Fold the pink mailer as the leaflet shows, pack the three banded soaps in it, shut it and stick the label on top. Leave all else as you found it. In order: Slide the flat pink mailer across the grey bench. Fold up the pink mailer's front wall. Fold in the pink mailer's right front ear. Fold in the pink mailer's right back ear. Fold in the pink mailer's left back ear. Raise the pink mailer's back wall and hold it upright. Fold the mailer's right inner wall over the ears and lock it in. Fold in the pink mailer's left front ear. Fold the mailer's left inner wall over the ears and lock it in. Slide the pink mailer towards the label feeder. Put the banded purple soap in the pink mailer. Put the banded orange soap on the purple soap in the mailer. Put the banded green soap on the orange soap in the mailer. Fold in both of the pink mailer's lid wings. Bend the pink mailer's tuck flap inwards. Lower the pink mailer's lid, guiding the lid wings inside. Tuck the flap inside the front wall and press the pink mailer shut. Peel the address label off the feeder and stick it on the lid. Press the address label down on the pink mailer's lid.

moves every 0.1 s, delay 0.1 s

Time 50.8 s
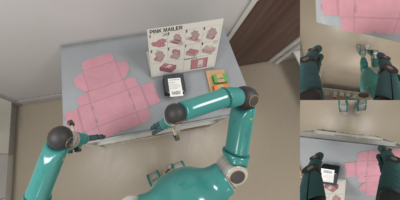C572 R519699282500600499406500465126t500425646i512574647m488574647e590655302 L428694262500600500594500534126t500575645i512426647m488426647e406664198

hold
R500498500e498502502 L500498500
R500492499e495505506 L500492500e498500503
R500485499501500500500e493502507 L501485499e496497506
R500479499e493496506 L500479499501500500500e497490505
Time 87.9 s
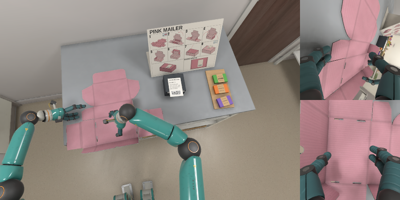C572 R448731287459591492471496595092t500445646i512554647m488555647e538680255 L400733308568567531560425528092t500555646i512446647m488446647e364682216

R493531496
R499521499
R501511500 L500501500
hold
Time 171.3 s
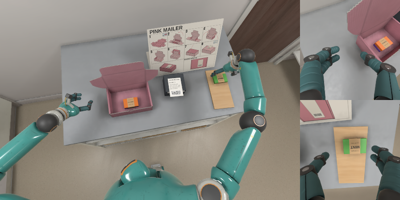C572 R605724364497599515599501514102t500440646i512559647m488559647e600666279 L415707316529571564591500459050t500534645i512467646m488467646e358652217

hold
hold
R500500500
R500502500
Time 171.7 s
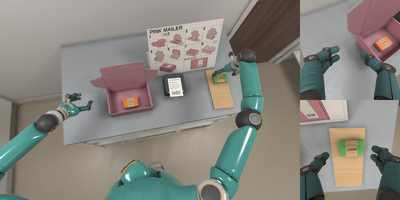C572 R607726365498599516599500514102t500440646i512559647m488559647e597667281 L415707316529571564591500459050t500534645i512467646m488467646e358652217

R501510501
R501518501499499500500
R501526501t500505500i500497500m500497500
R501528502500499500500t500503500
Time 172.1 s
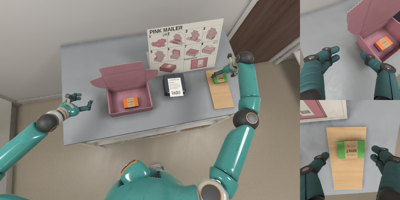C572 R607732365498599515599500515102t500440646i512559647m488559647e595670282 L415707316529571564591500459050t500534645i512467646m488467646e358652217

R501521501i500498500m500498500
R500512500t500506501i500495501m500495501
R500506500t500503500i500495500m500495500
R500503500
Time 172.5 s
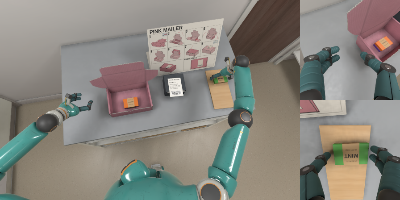C572 R608740365498599515599500516093t500445646i512555647m488555647e592674284 L415707316529571564591500459050t500534645i512467646m488467646e358652217

Ri500502499m500501499
Rt500503500i500498500m500498500
Rt500508500i500494500m500494500
Rt500513500i500489500m500489500
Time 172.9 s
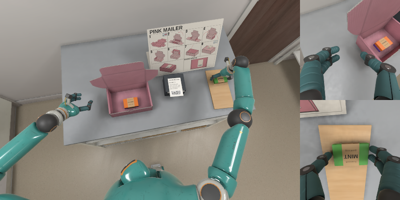C572 R608740365498599515599500516090t500446646i512554647m488553647e592675284 L415707316529571564591500459050t500534645i512467646m488467646e358652217

Rt500498500i500499500m500499500
Rt500502500i500498500m500498500
Rt500508500i500494500m500494500
Rt500513499i500491500m500491500
Rt500511500
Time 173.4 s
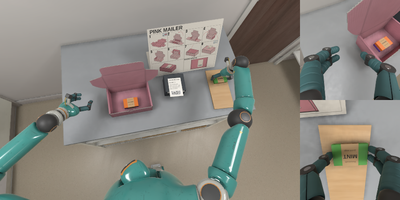C572 R608740365498599515599500516081t500451646i512549647m488549647e592675284 L415707316529571564591500459050t500534645i512467646m488467646e358652217

Rt500514499i500488500m500488500
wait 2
R500498500
R500487500
R500475500
R500472500
R500478500
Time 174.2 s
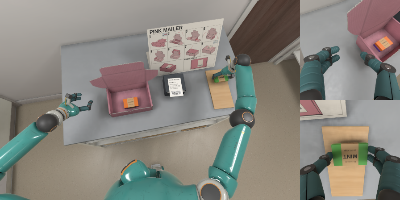C572 R608735365498599515599500516080t500451646i512549647m488548647e594672283 L415707316529571564591500459050t500534645i512467646m488467646e358652217

R500487500
hold
hold
hold
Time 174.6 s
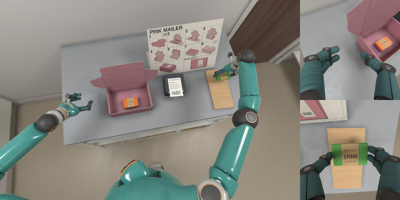C572 R608729365498599515599500516080t500451646i512549647m488548647e594669283 L415707316529571564591500459050t500534645i512467646m488467646e358652217

R494489496
R487478493
R478471488
R467471484
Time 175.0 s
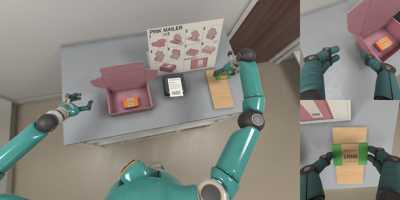C572 R604722363498599515599500516080t500451646i512549647m488548647e598666280 L415707316529571564591500459050t500534645i512467646m488467646e358652217

R456481482
R449493481
R445499480500499501500
R445500480
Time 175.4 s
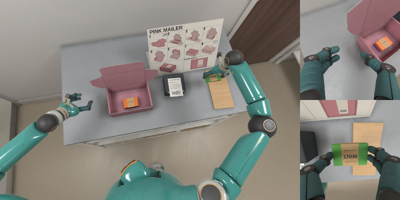C572 R583715355498599515599500516080t500451646i512549647m488548647e605662275 L415707316529571564591500459050t500534645i512467646m488467646e358652217

R445500479
R444499480e492497507
R444499480500500500500
R444500480
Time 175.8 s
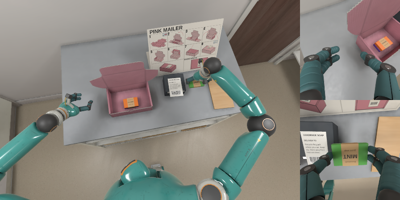C572 R559715346497599515599500517080t500451646i512549647m488548647e604661276 L415707316529571564591500459050t500534645i512467646m488467646e358652217

R445499481
R445500480500499501500
R445500480
R445500481
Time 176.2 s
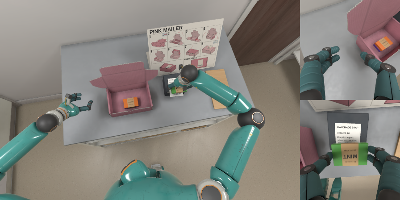C572 R537715339497599515599500517080t500451646i512549647m488548647e596662282 L415707316529571564591500459050t500534645i512467646m488467646e358652217

R444499484
R443500486500499501500
R442500487
R442500488
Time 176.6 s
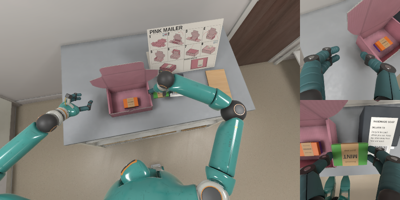C572 R509715331497599515598501518080t500451646i512549647m488548647e581664290 L415707316529571564591500459050t500534645i512467646m488467646e358652217

R442499488501499500500
R444500488
R448505489
R454513491
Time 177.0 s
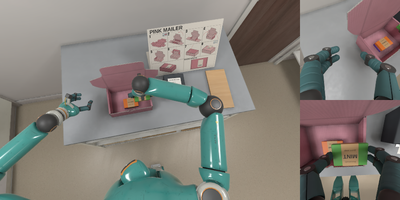C572 R483715325497599515598500519080t500451646i512549647m488548647e560664295 L415707316529571564591500459050t500534645i512467646m488467646e358652217

R466524493
R478532495
R489532498
R497525499
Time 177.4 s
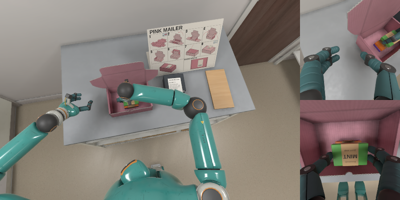C572 R470727323497599515598500519080t500451646i512549647m488548647e545669295 L415707316529571564591500459050t500534645i512467646m488467646e358652217

R500515499
R501508500
R500503500
Rt500511500i500491500m500491500
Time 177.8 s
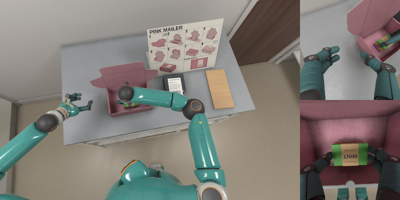C572 R469733323497599515598500519080t500451646i512549647m488548647e544673295 L415707316529571564591500459050t500534645i512467646m488467646e358652217

R500500500t500504500i500497500m500497500
Rt500499500i500501500m500501500
Rt500498500i500502500m500502500
Ri500502500m500502500
Rt500499500
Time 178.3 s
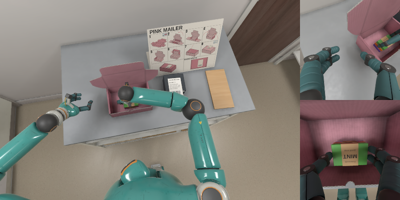C572 R469733323497599515598501519084t500449646i512550647m488550647e544674295 L415707316529571564591500459050t500534645i512467646m488467646e358652217

Rt500497500i500504500m500504500
Ri500503500m500503500
Rt500497500i500502500
hold
R500499500t500498500i500501500m500502500
R500491500
R501481500t500497500i500503500m500503500
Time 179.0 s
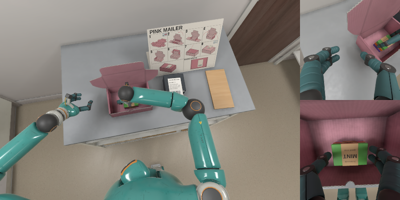C572 R469733323497599515598501519091t500445646i512553647m488553647e544674295 L415707316529571564591500459050t500534645i512467646m488467646e358652217

R502473500501499500500t500498500
R505469499502497501500t500501500i500499500m500499500
R511474498505495502500i500499500
R516482496507493502500t500504500i500497500m500497500
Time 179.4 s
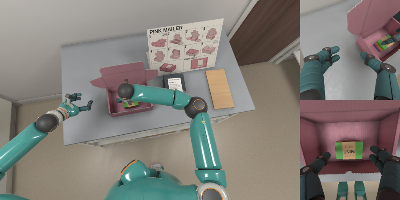C572 R471722323496598517598501521095t500444646i512555647m488555647e546668296 L415707316530571564591500459050t500534645i512467646m488467646e358652217

R519488496508491503500i500499500m500499500
R520488496509491503500t500507500i500496500m500496500
R520488496509491503500t500503500i500495500m500495500
R519489496509491503500
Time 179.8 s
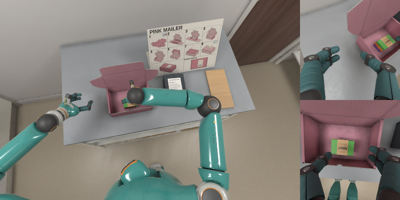C572 R479715321489595529594501533088t500448646i512553647m488553647e559664295 L415707316530571564591500459050t500534645i512467646m488467646e358652217

R516491496507493502500t500501500i500496500m500496500
R511494497505495502500m500498500
R505497499t500501500i500498500m500498500
R502499500500499500500t500505500i500494500m500494500
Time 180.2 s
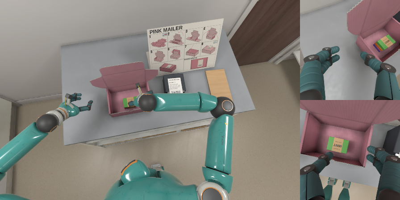C572 R485711320481591538590500543081t500450646i512548647m488548647e571663293 L415707316530571564591500459050t500534645i512467646m488467646e358652217

Rt500501500i500498500m500498500
Ri500501500m500501500
hold
hold
Le498511499
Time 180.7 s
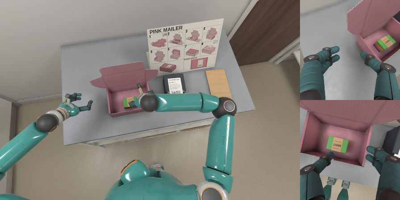C572 R486711320481591538590500544078t500452646i512547647m488547647e572663293 L415707316529571564591500459050t500534645i512467646m488467646e358652217

Le497518499
Le498519500
Le498518499
Le498519498
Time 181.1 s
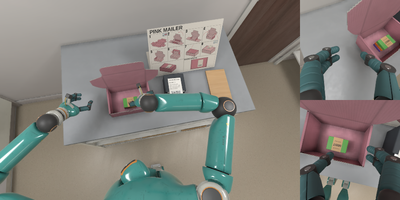C572 R486711320481591538590500544079t500452646i512547647m488547647e572663293 L415707316529571564591500459050t500534645i512467646m488467646e357658217

Le499521500
L500500500e500521500
Le500523500
Le501524500
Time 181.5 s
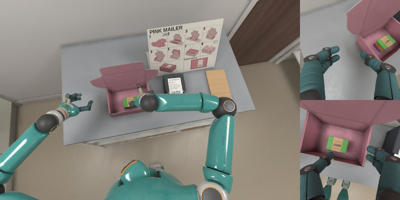C572 R486711320481591538590500544079t500452646i512547647m488547647e572663293 L415707316529571564591500459050t500534645i512467646m488467646e357667217

Le501520501
hold
hold
hold
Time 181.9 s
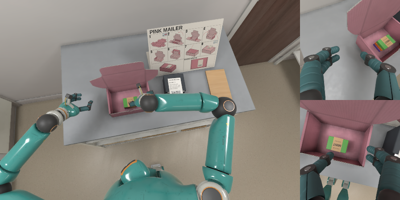C572 R486711320481591538590500544079t500452646i512547647m488547647e572663293 L415707316529571564591500459050t500534645i512467646m488467646e357675217

hold
L500501500
R503500502501498500500t500502500i500499500m500499500 L500500502500503500500
R510498504502494502500t500506500i500495500m500495500 L500498506500511500500
R518496506503489503500t500501500i500499500m500499500 L500497511500519500500
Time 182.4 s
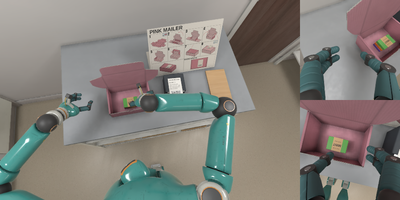C572 R486711320481590538589500545079t500452646i512547647m488547647e572663293 L415707317530571564590500457050t500534645i512467646m488467646e357674217

R526494508505484504500t500510500i500492500m500492500 L500496517501526500500
R531493511506480505500t500502500i500496500m500496500 L500495520501529499500t500499500i500501500m500501500
R532494513505479505500i500497500m500497500 L499496522501525499500t500493499i500505500m500505500
R531495515504480505500t500506499i500494499m500494499 L498497522502520499500t500496500i500504500m500504500
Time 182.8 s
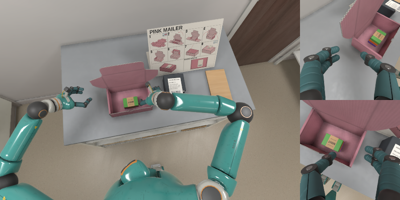C572 R496708323466586539577501564066t500459646i512542647m488542647e590663286 L415706323551570549570500428050t500534645i512467646m488467646e361678225

R529495518504481506500t500501500i500498500m500498500 L496499522502516498500t500492498i500506499m500506499
R526496521504482506500t500506500i500495500m500495500 L496500521502512498500t500500501i500501500m500501500
R523497524504483506500t500501500i500498500m500498500 L497500517502509499500t500496500i500503500m500503500
R522497526504484506500t500506499i500495500m500495500 L497500511501506499500t500502501i500500501m500500501
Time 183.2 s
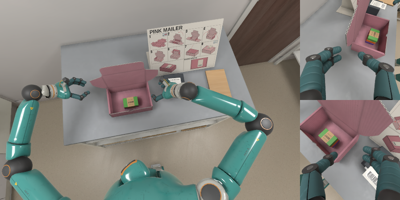C572 R509705331449580532555502584060t500461646i512538646m488538646e604663276 L414705332564568536549500413038t500527644i512472646m488472646e369681239

R521498526503484506500t500502500i500498500m500498500
R518498526502484506500t500504500i500495500m500495500 L500500501
R511498526502484505500t500507499i500495499m500495499 Lt500501500
R505499526502485504500t500501500i500499500m500499500
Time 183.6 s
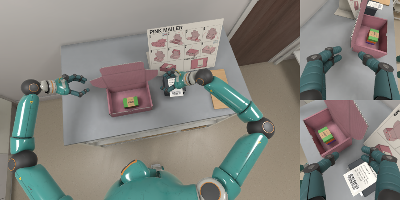C572 R518704343435572522534501594052t500465645i512535646m488535646e606668274 L414704335567567533544500410040t500529645i512472647m488472647e372681243

R499500526501486504500t500504500i500497500m500497500
R496500524501487503500t500511498i500491499m500491499
R496500518501490502500t500503500i500496500m500496500
R497499512501493501500t500509498i500492499m500492499
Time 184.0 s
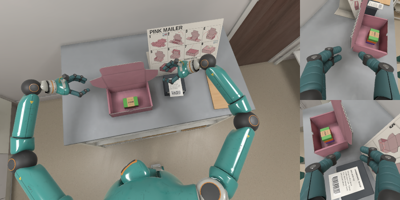C572 R519703353427568509513501599042t500471645i512530646m488530646e595673282 L414705335567567533544500410040t500529645i512472647m488472647e372681243

Rt500496502i500501501m500501501
Rt500496501
hold
hold
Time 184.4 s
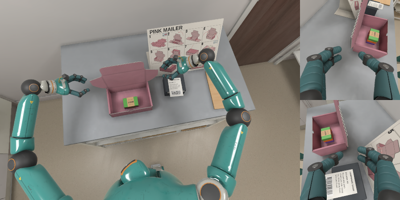C572 R518703356426567504506500600034t500475645i512526646m488526646e590673285 L414704335567567533544500410040t500529645i512472647m488472647e372681243

hold
R496501500t500501500i500499500m500499500 L503500501t500499500i500501500m500502500
R491501499t500505499i500496499m500496499 L508500503t500496499i500504499m500504499
R485500498t500503500i500497500m500497500 L513501504t500497500i500504500m500504500
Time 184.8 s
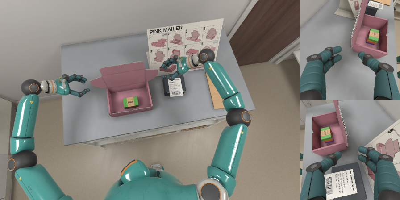C572 R517703356426567505507500600039t500471645i512527647m488527647e590674285 L414705335567567533545500410040t500529645i512472647m488472647e372681243

R482500498t500505499i500496499m500496499 L517501505500501500500t500494499i500506499m500505499
R480501497t500513496i500489497m500489497 L518500505t500485496i500512497m500512497
R481501497t500504500i500496500m500496500 L517500505t500496500i500505500m500505500
R484500498t500502501i500497501m500497501 L514500504t500498501i500503501m500503501
